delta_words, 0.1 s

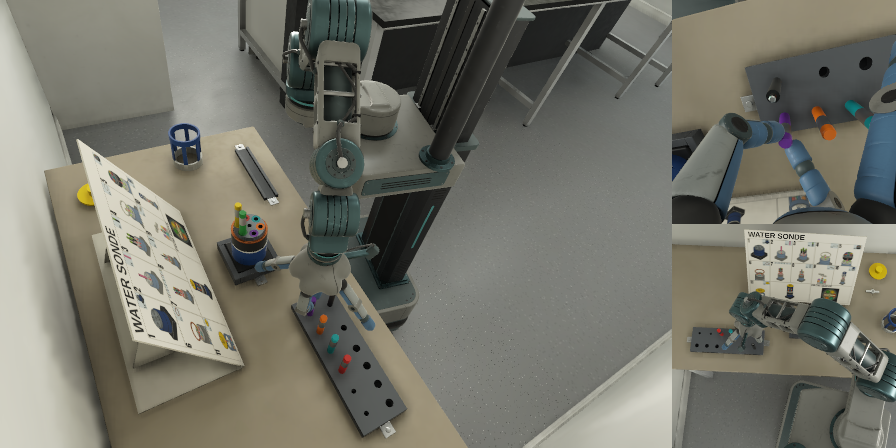R 75 740 426, 0 100 1, -44 1 -90, 9, tips 0 -13 157, 123 0 139, 0 15 157, -123 0 139. Camera 819, 13 76 64, 99 -16 0

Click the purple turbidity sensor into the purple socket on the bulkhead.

R up 14 close 9t500518489i493500506m500473482r507500505
